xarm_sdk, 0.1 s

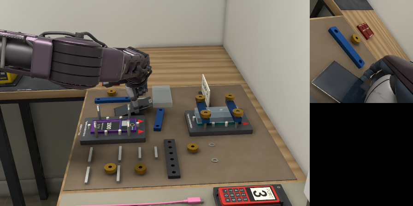R 523 -89 23, 11 -1 -99, 26 97 1, 34, tips 13 7 105, 12 71 105, 5 37 58, -8 35 51, -18 34 46. Base. Camera 190 -968 537, 36 80 -48, 91 -42 -2
arm.set_servo_cartesian([522.5, -89.4, 23.2, 179.2, 6.0, 164.8])
arm.set_gripper_position(360)
arm.move_thumb(12.5, 6.8, 104.6)
arm.move_index(12.2, 70.6, 105.4)
arm.move_middle(5.3, 36.5, 57.5)
arm.move_ring(-8.0, 34.5, 51.1)
arm.move_little(-18.0, 33.9, 46.1)
base.move(0.0, 0.0, 0.0)

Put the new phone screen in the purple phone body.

arm.set_servo_cartesian([523.3, -89.2, 23.1, 179.2, 6.0, 164.8])
arm.set_gripper_position(202)
arm.move_thumb(12.6, 11.8, 104.6)
arm.move_index(12.5, 66.0, 105.4)
arm.move_middle(5.3, 36.6, 57.4)
arm.move_ring(-8.1, 34.7, 51.0)
arm.move_little(-17.8, 33.9, 46.0)
base.move(0.1, -0.1, 0.0)
